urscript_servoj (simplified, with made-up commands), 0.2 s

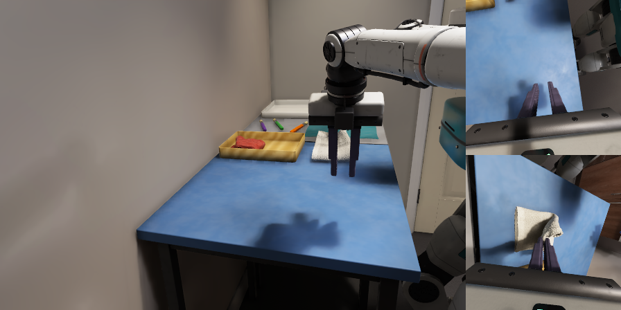R joints 107 72 -122 107 -55 57 20, 412 -244 72, 1 57 -82, 3 82 57, 5. L joints 97 64 -92 122 -76 80 -34, 375 202 133, -1 -26 -97, -100 2 0, 24. Torso joints 325. Base. Camera 380 882 416, 31 -89 -34, -95 -31 -7
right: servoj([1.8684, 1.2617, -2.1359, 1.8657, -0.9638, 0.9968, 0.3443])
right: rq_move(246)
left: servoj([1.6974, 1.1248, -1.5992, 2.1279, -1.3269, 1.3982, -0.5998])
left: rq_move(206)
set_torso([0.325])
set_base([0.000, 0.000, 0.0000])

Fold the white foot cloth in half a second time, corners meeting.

right: servoj([1.7800, 1.2900, -2.1293, 1.7895, -0.8793, 0.9812, 0.1734])
right: rq_move(254)
left: servoj([1.6969, 1.1238, -1.5997, 2.1274, -1.3278, 1.3987, -0.5993])
set_base([0.000, 0.000, 0.0002])
